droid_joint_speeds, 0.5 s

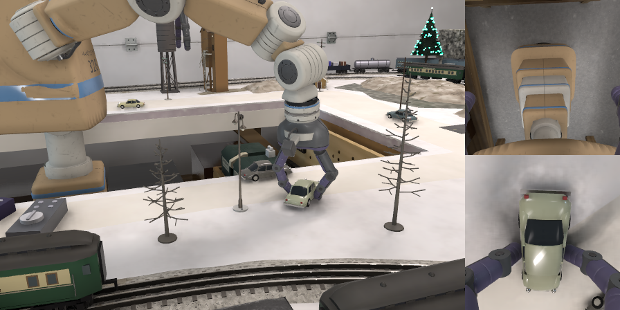R joints -63 135 23 60 -41 42 -19, 472 -531 17, 12 12 -99, -71 71 0, 36, tips 0 -26 146, 0 26 146. L joints 156 -16 -128 77 -37 71 -73, 347 -4 268, 0 0 -100, 0 -100 0, 126, tips 0 75 146, 0 -74 147. Torso joints 451. Camera 150 -1171 315, 26 92 -30, 96 -28 -2

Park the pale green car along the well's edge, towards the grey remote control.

[0.17, 0.04, -0.07, 0.02, -0.10, 0.09, -0.03, 0.84, 0.000, 0.007, -0.002, 0.000, -0.008, -0.002, 0.00, 0.00, 0.00, 0.00, 0.00, 0.00, 0.00, 0.00, 0.000, 0.000, 0.000, 0.000, 0.000, 0.000, 0.000]
